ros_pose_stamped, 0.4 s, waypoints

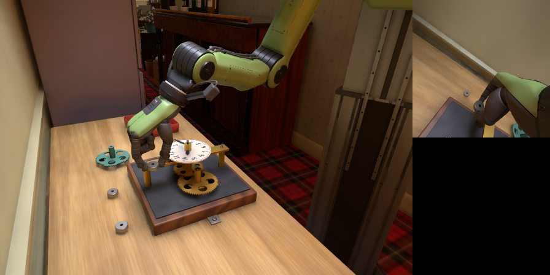R 555 -282 124, 0 0 -100, 92 -38 0, 9, tips 15 29 124, 15 63 125, 7 44 64, -10 42 57. Base. Camera 848 127 430, -67 -59 -44, -67 75 1
pose: {position: {x: 0.5546, y: -0.2817, z: 0.1242}, orientation: {x: -0.831, y: -0.556, z: 0.000, w: 0.001}}
gripper: {position: 0.0092}
thumb: {thumb_x: 0.0153, thumb_y: 0.0292, thumb_z: 0.1239}
index: {index_x: 0.0152, index_y: 0.0631, index_z: 0.1251}
middle: {middle_x: 0.0068, middle_y: 0.0437, middle_z: 0.0642}
ring: {ring_x: -0.0100, ring_y: 0.0415, ring_z: 0.0569}
base: {forward: 0.0000, left: 0.0000, turn_left: 0.000}

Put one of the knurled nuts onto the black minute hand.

pose: {position: {x: 0.4845, y: -0.2883, z: 0.1537}, orientation: {x: -0.858, y: -0.513, z: -0.001, w: 0.003}}
gripper: {position: 0.0000}
thumb: {thumb_x: 0.0161, thumb_y: 0.0423, thumb_z: 0.1200}
index: {index_x: 0.0171, index_y: 0.0506, index_z: 0.1213}
middle: {middle_x: 0.0067, middle_y: 0.0442, middle_z: 0.0632}
ring: {ring_x: -0.0100, ring_y: 0.0425, ring_z: 0.0560}
base: {forward: 0.0000, left: 0.0000, turn_left: -0.001}
